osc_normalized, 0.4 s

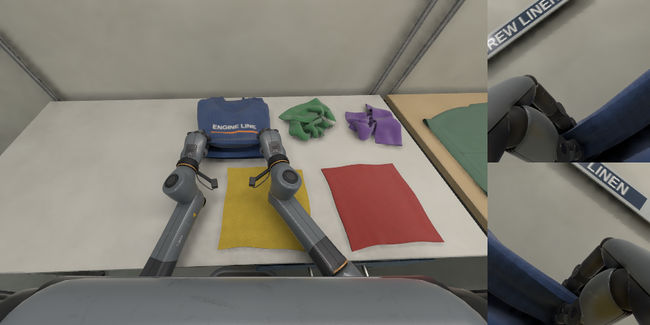R 574 -64 904, 75 13 -65, 64 11 76, 4, tips 16 32 125, 24 54 126, 6 52 127, -13 47 121. L 568 133 902, 76 -10 -65, -64 7 -76, 3, tips 17 -34 124, 24 -53 126, 6 -53 126, -13 -48 122. Base. Head 0 55. Camera 122 0 1401, 57 0 -82, 0 -100 0

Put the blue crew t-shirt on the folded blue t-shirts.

[-0.057, -0.003, -0.053, 0.012, -0.017, -0.004, 1.00, 0.000, 0.000, 0.000, 0.000, 0.000, 0.000, 0.000, 0.000, 0.000, 0.000, 0.000, 0.000, -0.059, -0.006, -0.048, -0.002, -0.008, 0.000, 1.00, 0.000, 0.000, 0.000, 0.000, 0.000, 0.000, 0.000, 0.000, 0.000, 0.000, 0.000, 0.000, 0.000, 0.000, 0.000, 0.000, 0.000]
